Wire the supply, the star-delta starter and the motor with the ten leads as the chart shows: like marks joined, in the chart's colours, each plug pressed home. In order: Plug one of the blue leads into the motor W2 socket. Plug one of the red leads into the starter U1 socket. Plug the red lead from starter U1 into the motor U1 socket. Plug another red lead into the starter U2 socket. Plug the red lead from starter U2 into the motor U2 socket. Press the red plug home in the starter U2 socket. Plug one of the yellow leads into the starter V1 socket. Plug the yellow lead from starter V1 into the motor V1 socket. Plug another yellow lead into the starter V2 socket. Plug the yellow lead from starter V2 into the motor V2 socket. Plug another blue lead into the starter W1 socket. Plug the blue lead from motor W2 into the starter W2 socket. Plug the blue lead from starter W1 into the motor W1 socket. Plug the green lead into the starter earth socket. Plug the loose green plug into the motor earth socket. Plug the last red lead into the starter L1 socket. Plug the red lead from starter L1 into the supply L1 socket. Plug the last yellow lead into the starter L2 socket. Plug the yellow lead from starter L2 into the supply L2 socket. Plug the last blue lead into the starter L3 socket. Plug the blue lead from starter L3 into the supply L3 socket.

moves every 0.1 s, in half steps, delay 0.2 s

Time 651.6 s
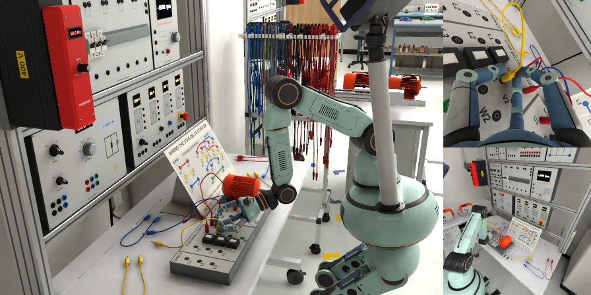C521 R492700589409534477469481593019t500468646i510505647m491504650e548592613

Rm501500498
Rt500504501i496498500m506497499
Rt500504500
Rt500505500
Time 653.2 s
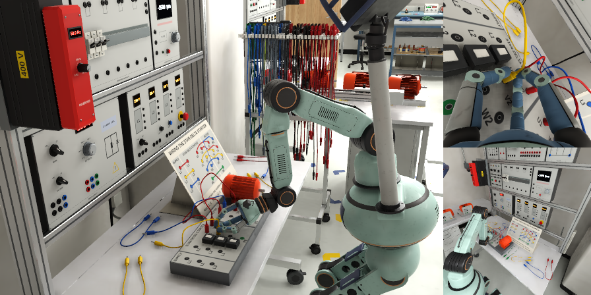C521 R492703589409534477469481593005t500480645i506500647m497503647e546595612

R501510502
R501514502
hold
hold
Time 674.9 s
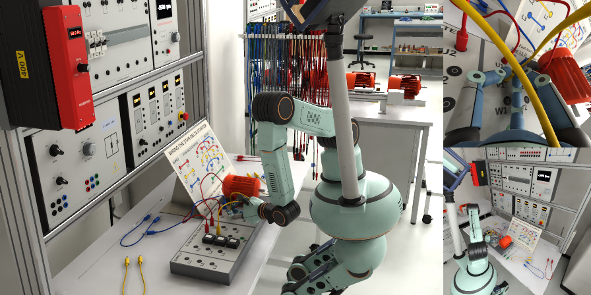C521 R506703617433532567566484573004t500480645i506500646m496502646e537598584

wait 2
Rt500493499i495500497m504498496
Rt500485498i502504500m495503500
Rt500487498i501504500
Rt500485500
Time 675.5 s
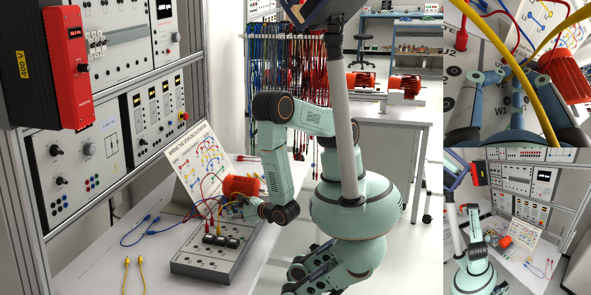C521 R506703618434532568566483573007t500478644i506500646m495502647e537597584

Rt500496502i500502500
Rt500501502i499502500
Rt500505502
Ri500500501
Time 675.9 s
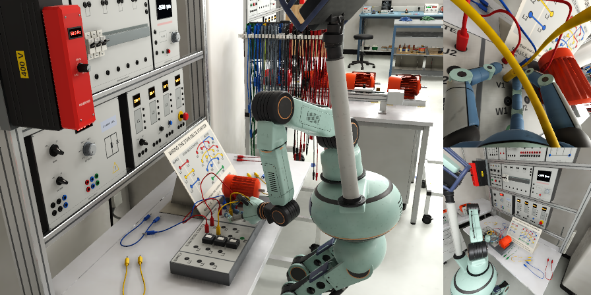C521 R506703617434532567566483573021t500463644i507504646m491505646e537597584

Rt500501501i500499500
Rt500499501
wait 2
R508492494
R516484488
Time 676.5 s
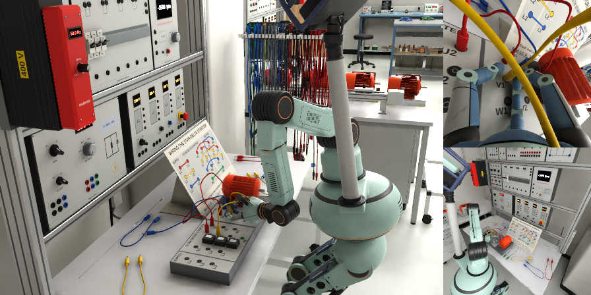C521 R506703617434532567566483573019t500466647i507504647m491505646e537597585

R522470483
R521458479
R513452479499502498500
R501450477495502494500
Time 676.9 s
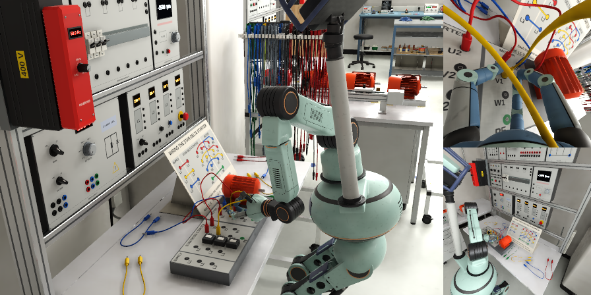C521 R509698615433532567566483573019t500466647i507504647m491505646e540593583

R494450479492500491500
R491450481490500491500
R486452483488500490500
R482452484487500488500
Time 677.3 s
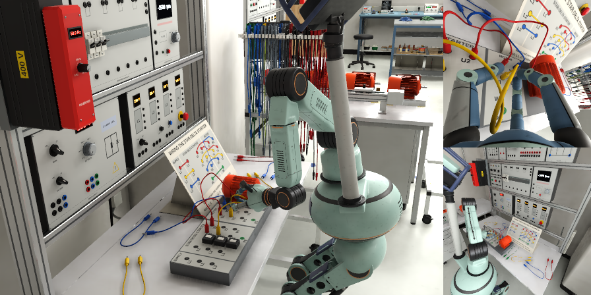C521 R509686609436540565565483574019t500466647i507504647m491505646e549577590

R474454488487500488500
R465458490489500488500
R458466494492500491500
R454476501495500496500
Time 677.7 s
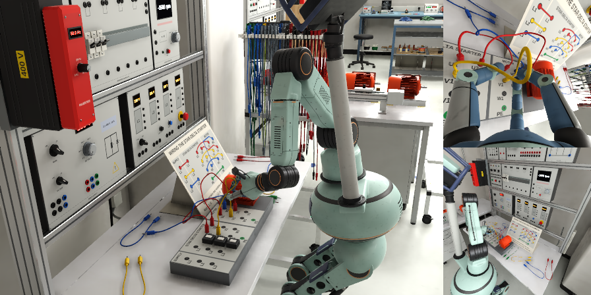C521 R505677607439550562564484575019t500466647i507504647m491505646e553568600

R451484504496500499500
R450490508
R448496512
R452500513
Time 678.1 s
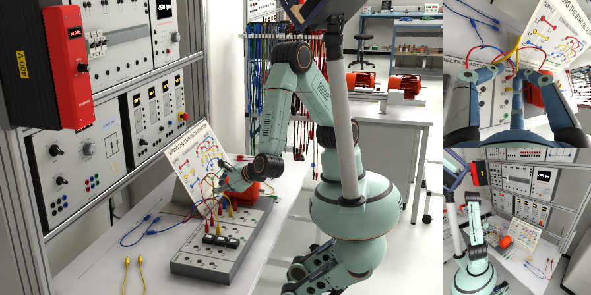C521 R493672607442555560564485576019t500466647i507504647m491505646e553564608

R471500508
hold
hold
hold
